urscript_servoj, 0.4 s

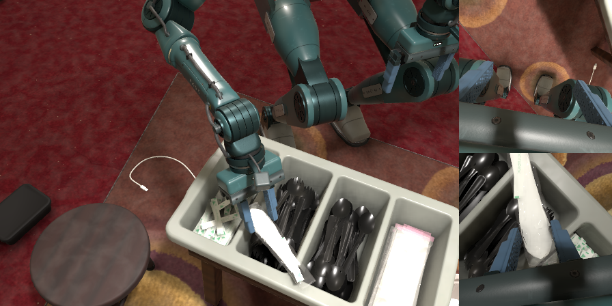R joints -3 48 -7 99 48 -63 -2, 441 -392 405, 41 10 -91, 22 -97 -1, 41. L joints 44 12 -70 118 51 -115 89, 288 -3 516, 0 0 -100, 0 -100 0, 110. Torso joints 50. Camera 854 -592 1140, -61 20 -77, 31 95 0
servoj([-0.0509, 0.8391, -0.1177, 1.7337, 0.8398, -1.1055, -0.0295]) # right
rq_move(159) # right
servoj([0.7700, 0.2028, -1.2231, 2.0616, 0.8873, -2.0099, 1.5576]) # left
rq_move(0) # left
set_torso([0.050])

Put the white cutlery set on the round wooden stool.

servoj([-0.0501, 0.8823, -0.0833, 1.8039, 0.8740, -1.1688, 0.0066]) # right
rq_move(181) # right
